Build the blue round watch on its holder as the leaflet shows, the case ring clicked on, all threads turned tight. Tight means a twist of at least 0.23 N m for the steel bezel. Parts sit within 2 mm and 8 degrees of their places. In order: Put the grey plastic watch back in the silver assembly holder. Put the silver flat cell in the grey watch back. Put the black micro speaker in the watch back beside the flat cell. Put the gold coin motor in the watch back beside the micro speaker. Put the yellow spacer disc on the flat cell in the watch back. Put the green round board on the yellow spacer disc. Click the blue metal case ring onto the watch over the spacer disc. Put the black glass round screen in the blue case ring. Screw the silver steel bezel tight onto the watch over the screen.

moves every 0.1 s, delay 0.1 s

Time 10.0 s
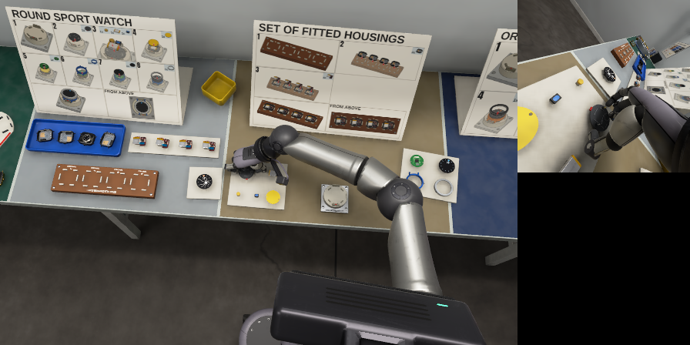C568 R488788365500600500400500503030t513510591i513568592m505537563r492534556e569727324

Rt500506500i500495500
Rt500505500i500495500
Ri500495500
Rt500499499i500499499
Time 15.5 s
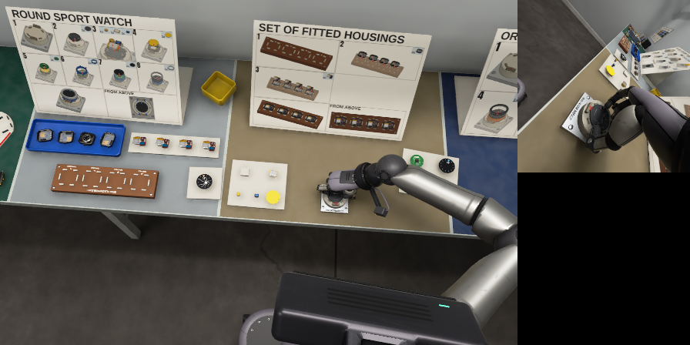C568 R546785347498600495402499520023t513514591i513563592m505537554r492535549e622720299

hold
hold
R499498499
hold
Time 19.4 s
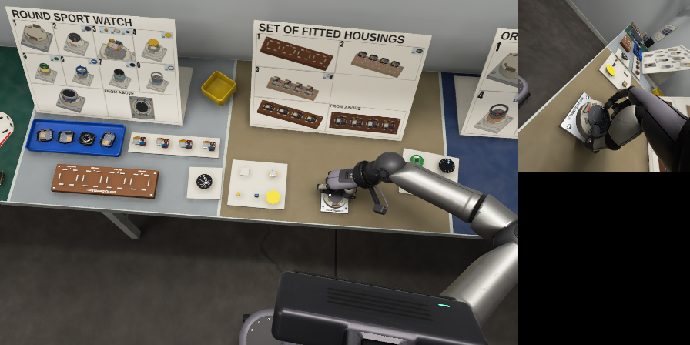C568 R546784347500600494402501520024t514514591i514562591m505537554r492536548e621719300

hold
hold
R500501501497500500500
R499502501494499501500
R499504501494499501500
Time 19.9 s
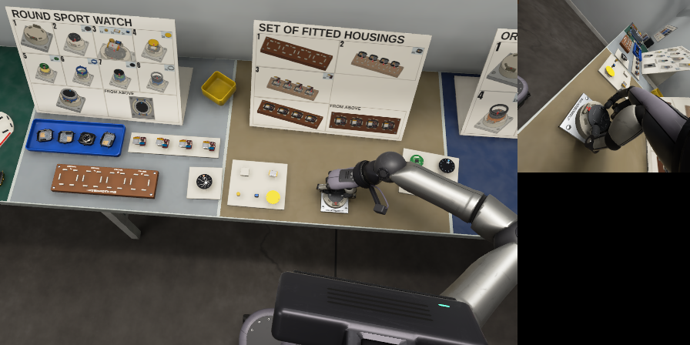C568 R546784347500600493402502520024t514514591i514562591m505537554r492536548e621719300

R499504500
R499504500
R499503499499500500500
hold
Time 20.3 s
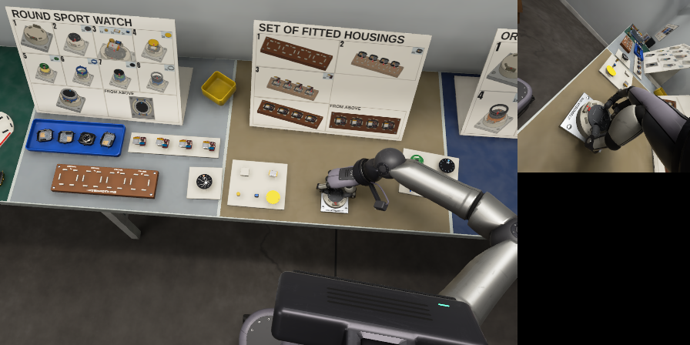C568 R546785347499599489402502519024t514514591i514562591m505537554r492536548e620719301

hold
hold
R499498500
R499497500
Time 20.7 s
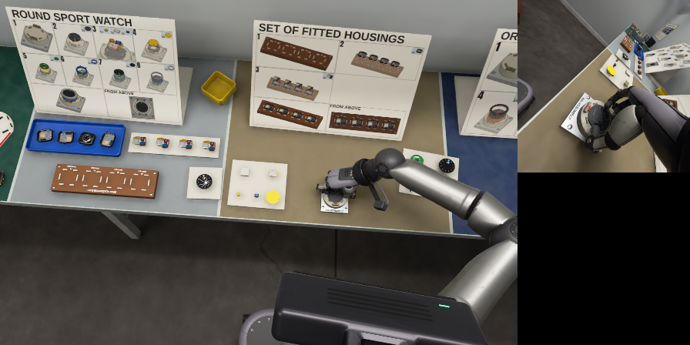C568 R546785347499599488402502519024t514514591i514562591m505537554r492536548e620719301

R499495500
R499493499
hold
hold
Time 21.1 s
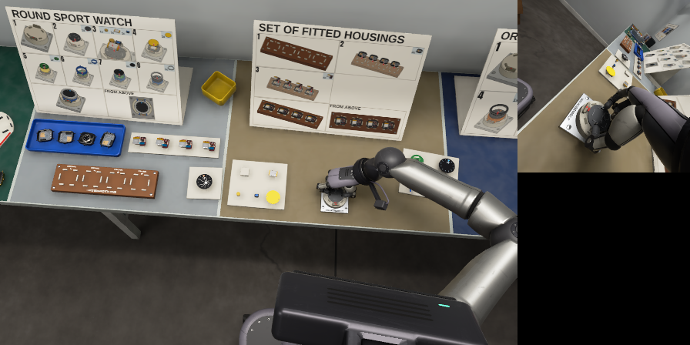C568 R546784347499599488402502519024t514514591i514562591m505537554r492536548e620719301

hold
Rt499505498i500496500
hold
hold
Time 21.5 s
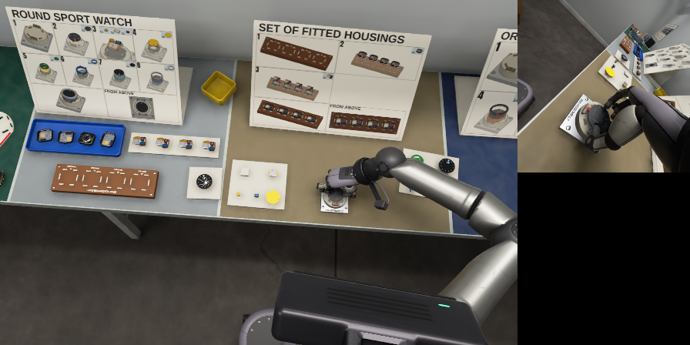C568 R546784347499599488402502519023t514515591i513563592m505537554r492536548e620719301

R499501500
R499503500
R499504500
R499504499
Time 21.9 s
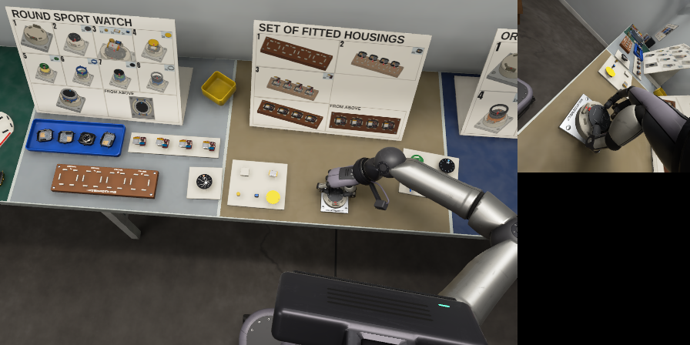C568 R546784347499599488402502519023t513515591i513563592m505537554r492536548e620719301

R499504499
hold
R500503499
hold
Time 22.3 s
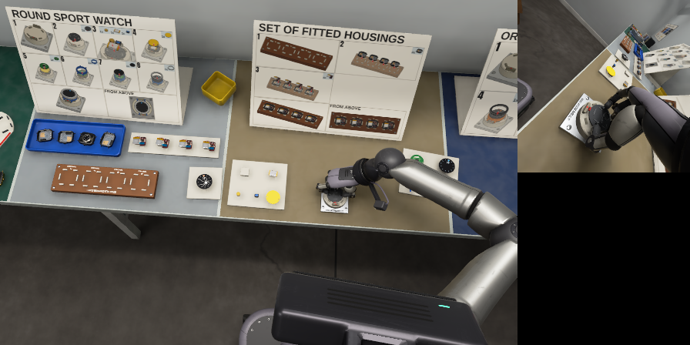C568 R546785347499599488402501519023t513515591i513563592m505537554r492536548e620719301

hold
R500501499
R500499499499499500500
R500497499
R499495499
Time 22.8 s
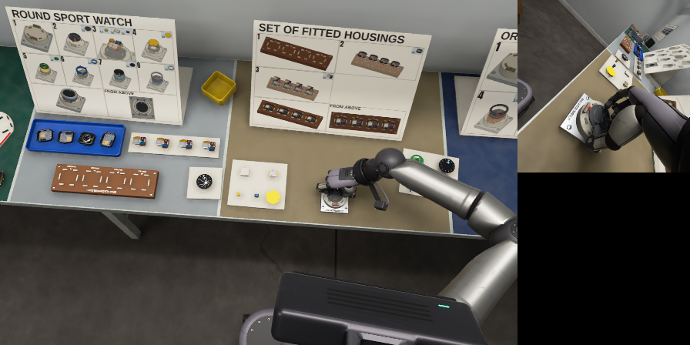C568 R546785347499599488402501518023t513515591i513563592m505537554r492536548e620719301

R499494500500500500500e501501499
R499493500e502500498
Re502501498
hold
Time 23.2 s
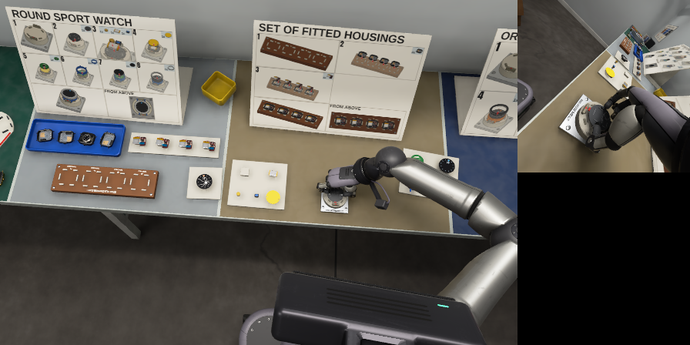C568 R546783347499599488402501518023t513515591i513563592m505537554r492536548e620719301

hold
hold
R499499499
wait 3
R500502499501500502500
R501504498501500503500
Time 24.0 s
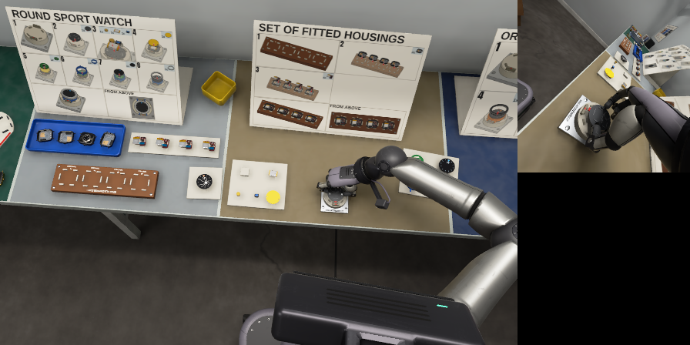C568 R546783347499599488402501518023t513515591i513563592m505537554r492536548e620719301

R501506498501500504500
R500506499
R499505499
R499504500i501494498
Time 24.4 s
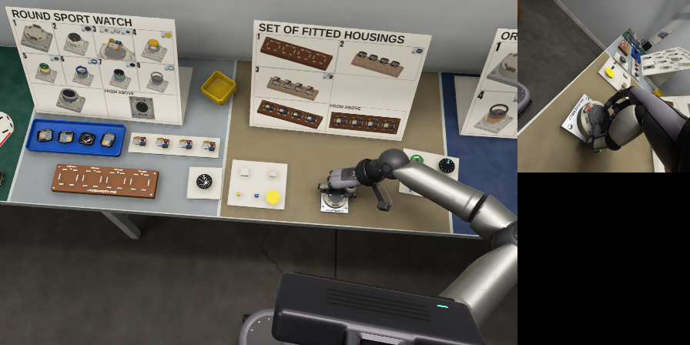C568 R547785347495599489402497518023t513515591i513563592m505537554r492536548e621721300

R499503499
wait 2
Rt500502500i500496499
Rt500501500i500498500
Rt500499500i500501500
Rt499498500i500502500
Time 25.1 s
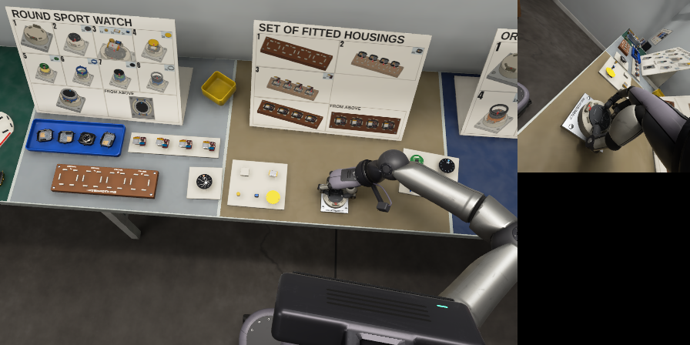C568 R546786347495599489402497518024t513514591i513564592m505537554r492536548e621721300

Rt499496500i500504500
Ri500504500
Rt499496501
hold
Rt499497500
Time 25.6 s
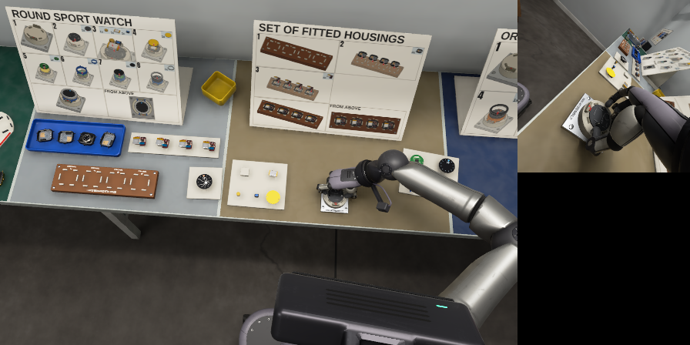C568 R546785347495599489402497518029t512511591i513568592m505537554r492536548e621721300

hold
Rt500497500
Rt501497500
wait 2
R499498500
R499494500500501500500t501501500i500496500m500500508r500498508
R497490500500503499500t501510500i500495500
R495486501500507499500t501511500i500495500m500500506
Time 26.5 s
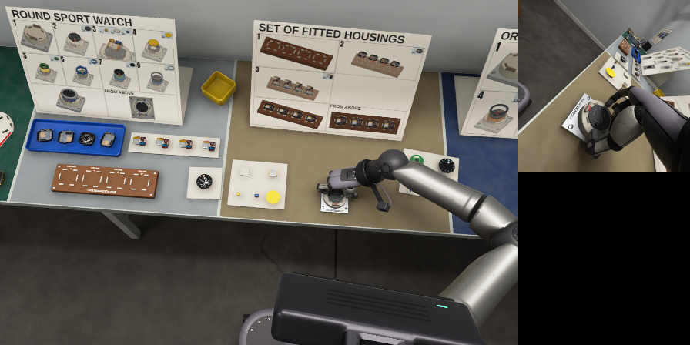C568 R546785347495599489402497519029t513510591i513566592m505537559r492534552e621720300

R490486503501512498500t501504500i501495500
R485487506501518497500t500500499i501495500
R478489508501523497500t499497499i500498499
R472490510501525497500t499501499i500498498m500500497r500500497e488485513
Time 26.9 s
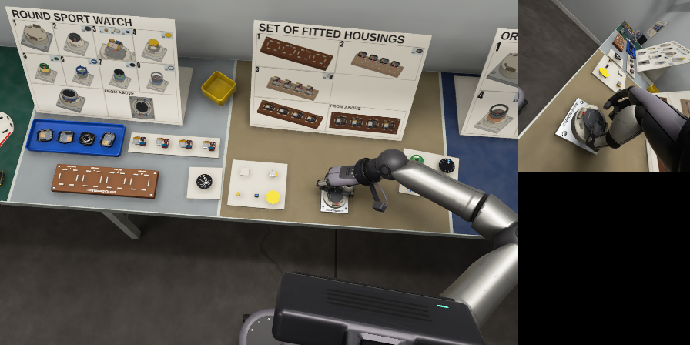C568 R544781348496599490405500531020t514516591i514560592m505537562r492534556e620717301

R468491512501526497500t500504499i500496498
R466493513502526497500t501502500i500499500m500500501r500500501
R464494514502526497500
R462496514502526498500t500502500i500498500m500500501r500500501
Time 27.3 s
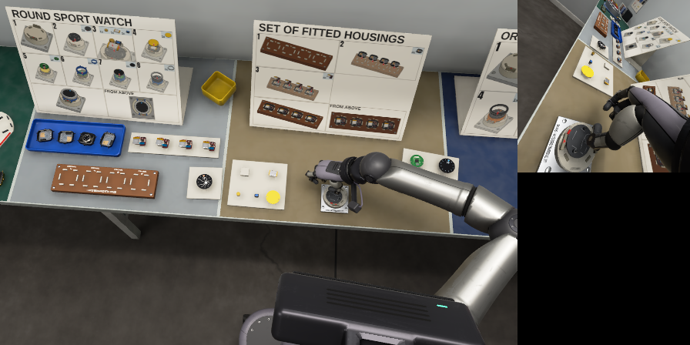C568 R535779352498600492417503555017t514518590i514557591m505537561r492534554e614712306

R461497515502526498500t500503501i500500501m500500501r500500501
R462498515502526498500t500502500i500499500m499500500r500500499
R463499515502527498500i500502501m500500501r500500501e463502524
R464501515502527498500
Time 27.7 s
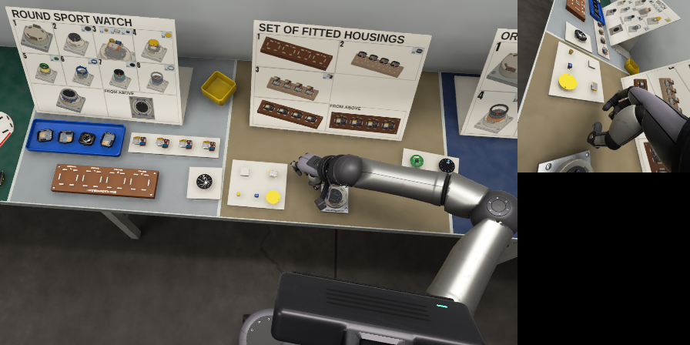C568 R524778357499600494434504575014t514520591i514557591m505537562r492534555e603709314

R465502513502527499500
R468503512503526499500
R472504510503526499500r500500499
R476505508503526498500
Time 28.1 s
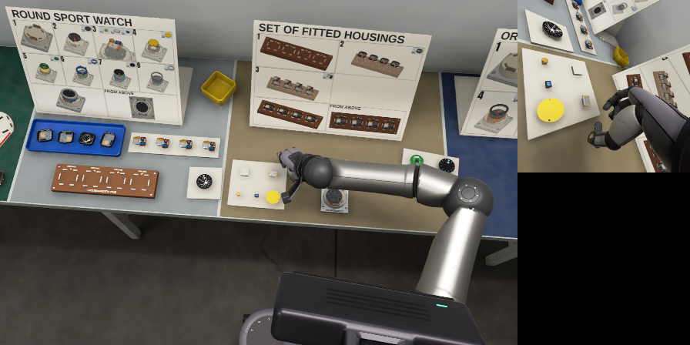C568 R514779361499600496458503591015t514520590i514559592m505537563r492534556e591711320

R481506506503526498500
R485507504503526499500
R490507503502523499500
R494506502502520499500
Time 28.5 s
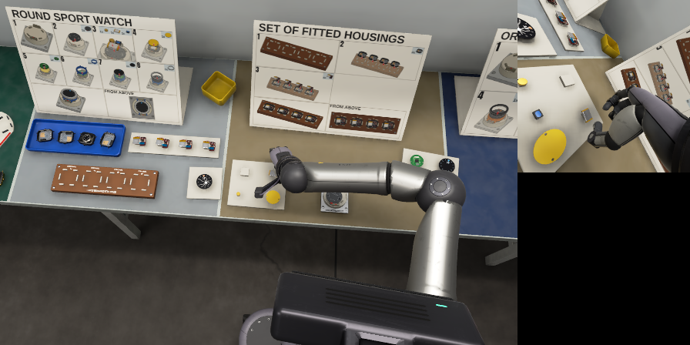C568 R508781363500600499484501599015t514520590i514559592m505537563r492534555e581712323

R497504501501513499500e486508503
Re494505501
R499501499501503500500
hold
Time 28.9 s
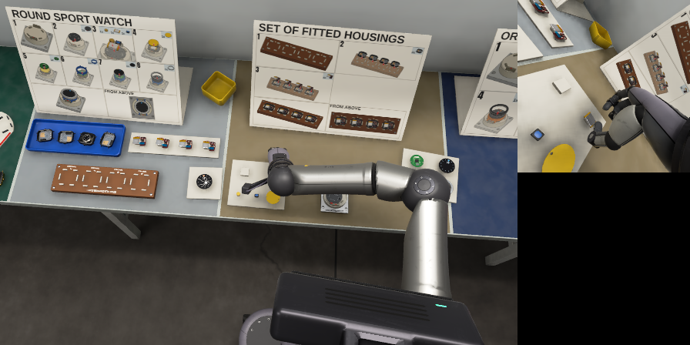C568 R507782364500600499498501600015t514520590i514559592m505537563r492534555e578714324

hold
hold
R499504499500506500500
R499508499500511500500
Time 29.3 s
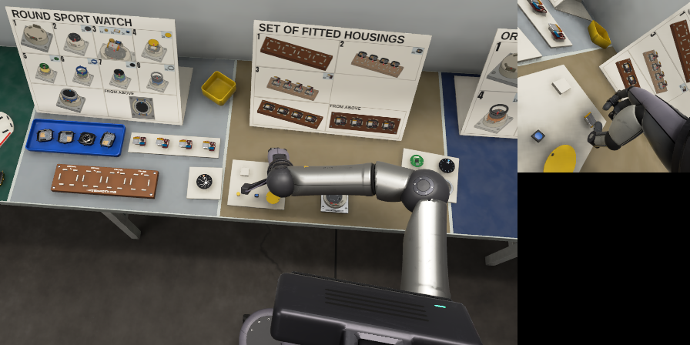C568 R507783364500600500499500600015t514520590i514559592m505537563r492534555e577714324

R499512499500511500500
R500512499
R500510499
R500508499
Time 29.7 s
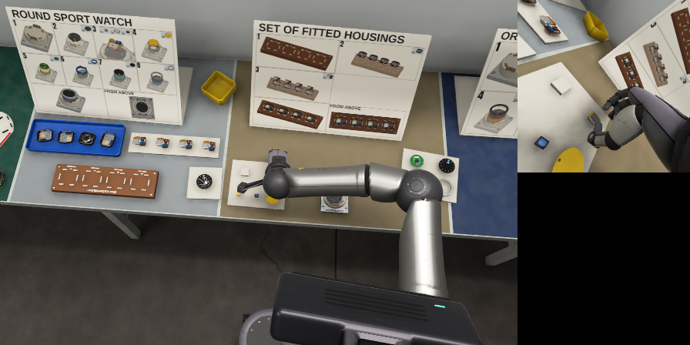C568 R507786364500600500508500600015t514520590i514559592m505537563r492534555e575716325

R500506499
hold
hold
Rt501504500i500496500
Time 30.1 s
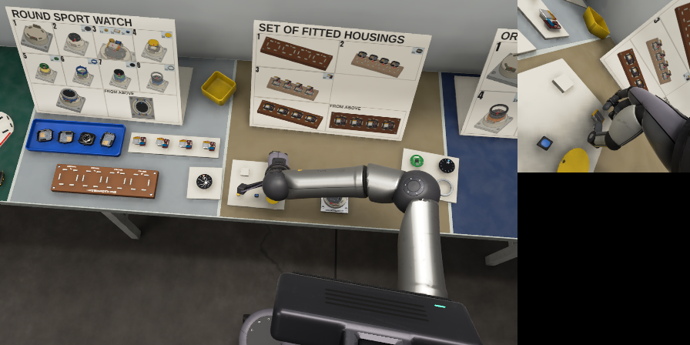C568 R507788364500600500509500600015t514520590i514559592m505537563r492534555e574717325

Rt501505500i500495500
Ri501495500
Ri500495500
Ri501495500
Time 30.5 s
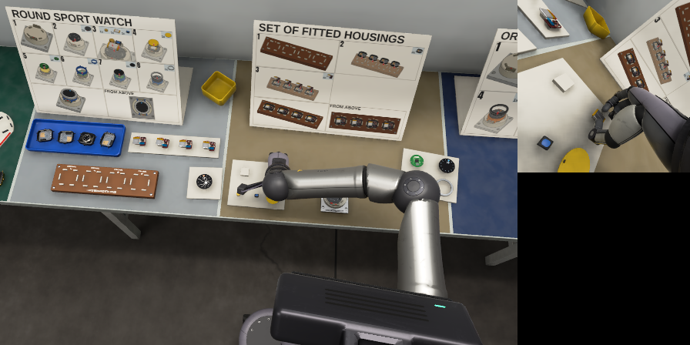C568 R507788364500600500509500600008t515525590i515554592m505537563r492534555e574717325

Rt500501500i501495500
Rt500502500i501495500
hold
Rt500501499i500498498m500500499
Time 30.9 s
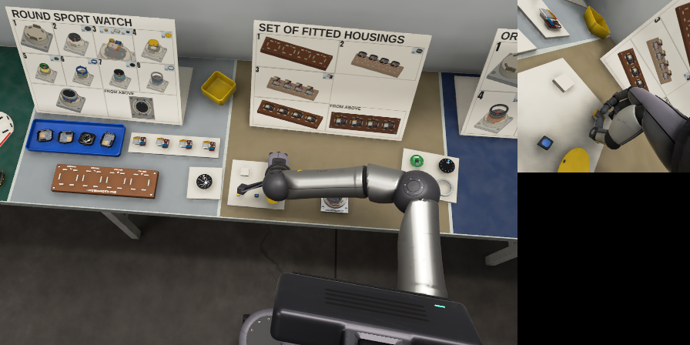C568 R507788364500600500509500600005t514525591i516549592m505537563r492534555e574717325

Rt500503498i500497497m500500497r500500498
hold
Rt501505498i501495498m500500497r500500498
Rm500500497r500500498
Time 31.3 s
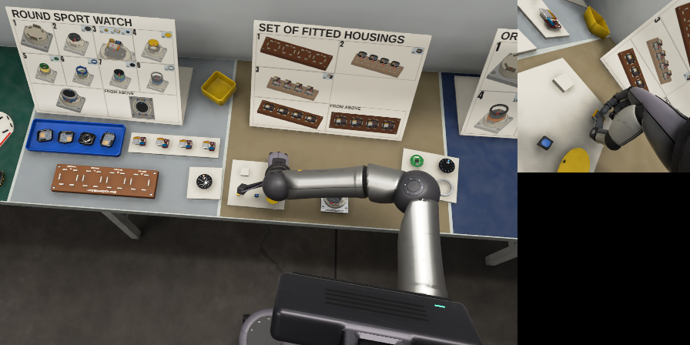C568 R507788364500600500509500600005t514525590i515549591m505537560r492534553e574717325

Rr500500498
Rm500500497r500500498
hold
Rm500500497r500500498
R499499500
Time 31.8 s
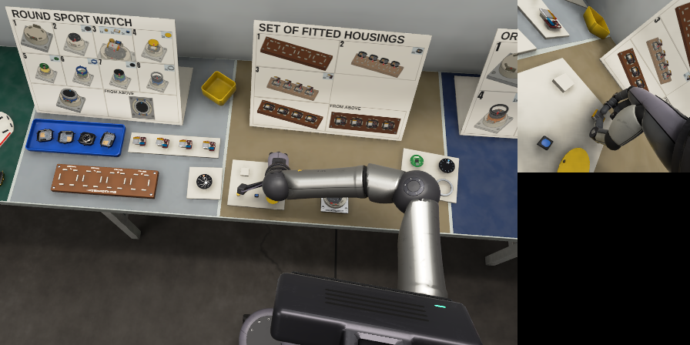C568 R507788364500600500509500600005t515525591i516549592m505537555r492534550e574717325

R499496500
R500492499m500501500r500501499
R506487496
R515483492
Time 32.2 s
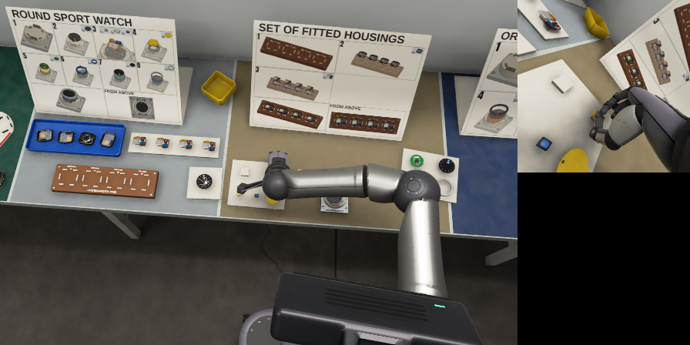C568 R507786364500600500509500600005t515525591i516548592m505538554r492535549e575716324

R529482487
R541483482
R553485476
R561488473
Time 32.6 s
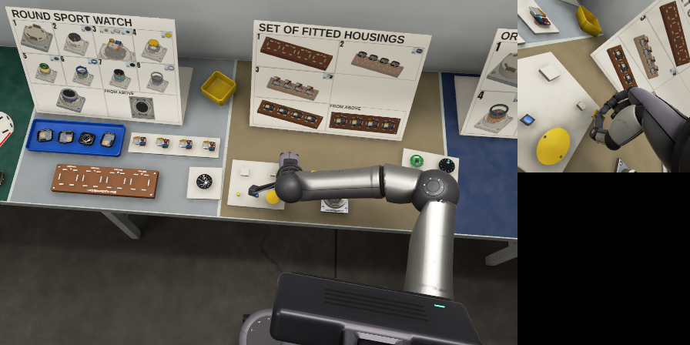C568 R518781359500600501509499600005t515525591i516548592m505538555r492535549e586711322

R564491471
R563494471499499500500e563494468
R556498473
R547501477
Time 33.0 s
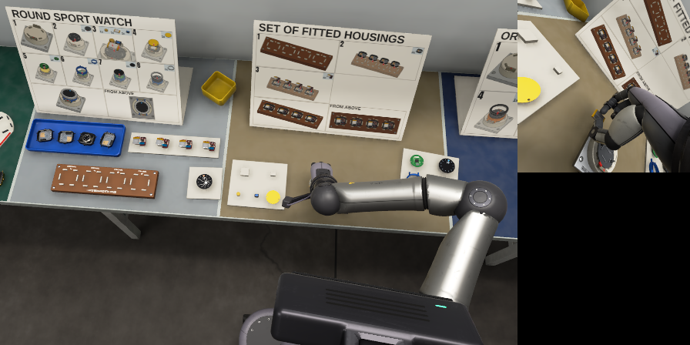C568 R537779351500600500508500600005t515525591i516548592m505538555r492535549e605708313

R535506482
R523507488
R512506493
hold
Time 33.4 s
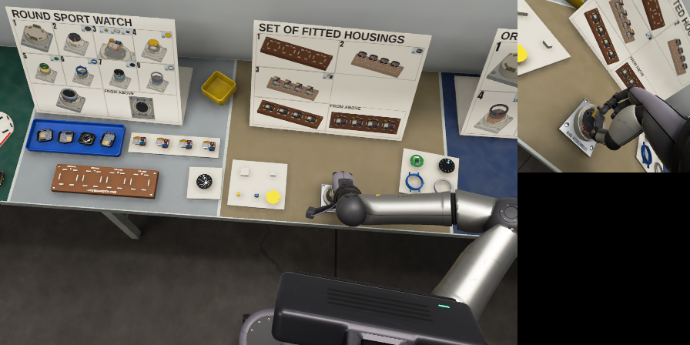C568 R546781346500600500508500600005t515525591i516548592m505538555r492535549e613709307

hold
hold
hold
R497497501
R492494503
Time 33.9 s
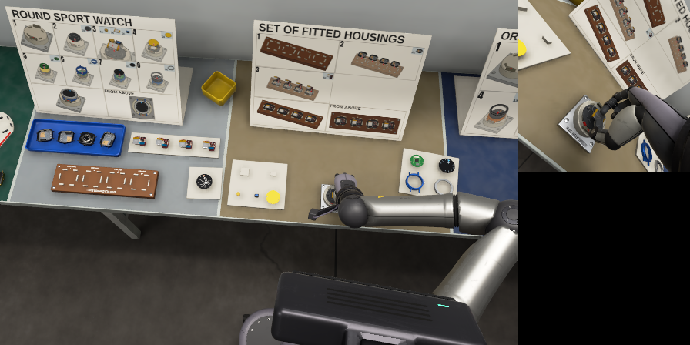C568 R547781346500600500508500600005t515525591i516548592m505538555r492535549e614709307

R483492507i500496499r500501499
R473492511
R462495516
R453497520e458501528
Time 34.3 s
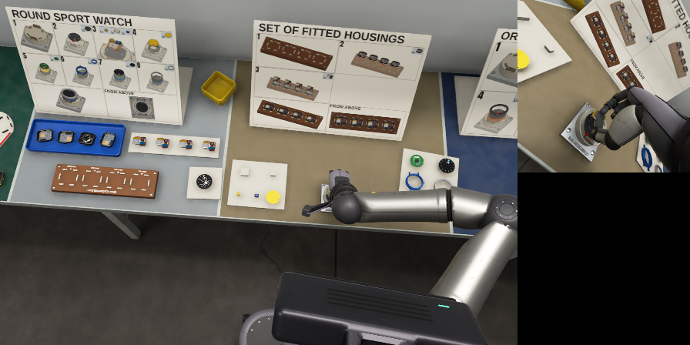C568 R541779349500600500508500600005t515526591i515549593m505538555r492536548e608708311

R445501523e449505530
R440503525e442509529
R439507525e442510525
R441509524e441513521
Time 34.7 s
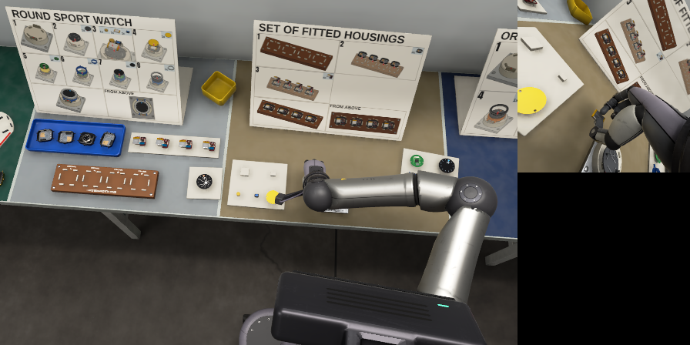C568 R524780357500600499508501600005t515526590i515549593m505538555r492536548e592709320

R448511520
R457511517
R469511511
R479511508501501500500
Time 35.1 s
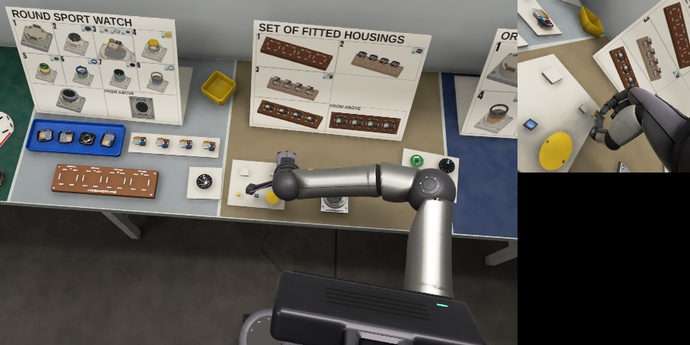C568 R510784363500600499508501600005t515526590i515549593m505538555r492536548e577713324

R488509504
R494508502
R498506500
R499505499
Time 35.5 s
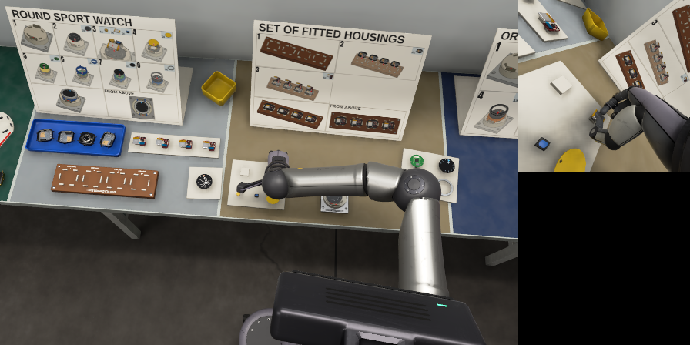C568 R507786364500600500509500600005t515526590i515549593m505538555r492536548e574715325

R500503499
R500503499t500505498i501495497
hold
hold
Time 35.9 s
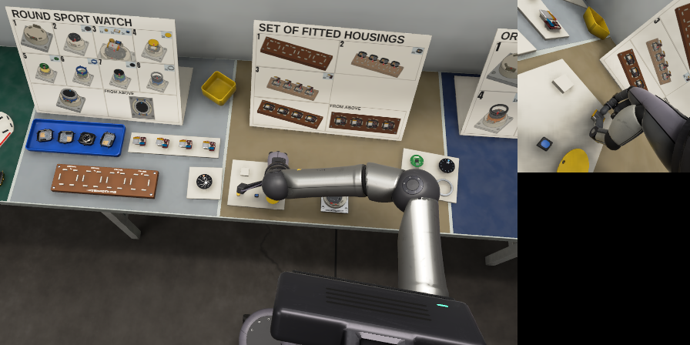C568 R507788364500600500509500600005t515526591i515549593m505538555r492536548e574715325

hold
Rt500503499i501496498
Rt500501499i500499499
Rt500499500i500501500
